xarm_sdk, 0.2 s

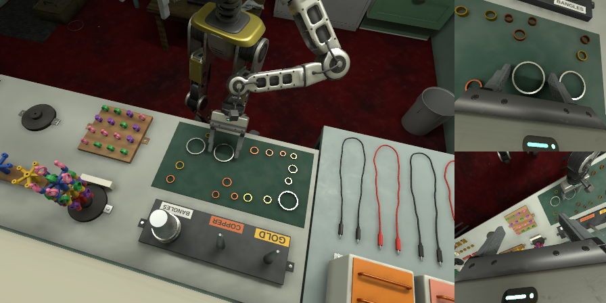R 402 35 401, 0 0 -100, 0 100 0, 110. L 452 274 19, 68 18 -71, 26 -97 0, 77. Base. Camera 799 484 759, -42 -24 -88, -51 86 1
right.set_servo_cartesian([402.1, 34.6, 400.8, -180.0, 0.0, -180.0])
right.set_gripper_position(850)
left.set_servo_cartesian([452.4, 274.2, 18.9, -180.0, -45.0, 15.1])
left.set_gripper_position(594)
base.move(0.0, 0.0, 0.0)

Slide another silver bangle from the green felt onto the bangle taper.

right.set_servo_cartesian([402.1, 34.6, 400.6, -180.0, 0.0, -180.0])
left.set_servo_cartesian([452.4, 274.1, 16.8, -179.9, -45.0, 15.0])
base.move(0.1, 0.0, 0.0)
